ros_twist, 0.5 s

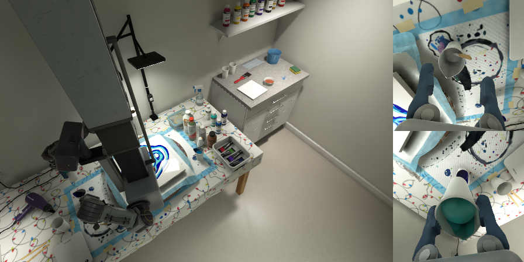R 389 -209 360, 0 0 -100, 21 98 0, 56. L 277 54 186, 0 1 -100, 97 -26 0, 72. Base. Camera -115 663 1452, -20 -61 -76, -94 35 -3

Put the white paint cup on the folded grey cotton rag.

right_twist: {linear: {x: 0.001, y: -0.002, z: 0.002}, angular: {x: 0.00, y: 0.00, z: 0.00}}
right_gripper: {position: 0.051}
left_twist: {linear: {x: -0.014, y: -0.013, z: -0.013}, angular: {x: 0.00, y: 0.00, z: 0.00}}
left_gripper: {position: 0.072}
cmd_vel: {linear: {x: 0.000, y: 0.000}, angular: {z: 0.000}}
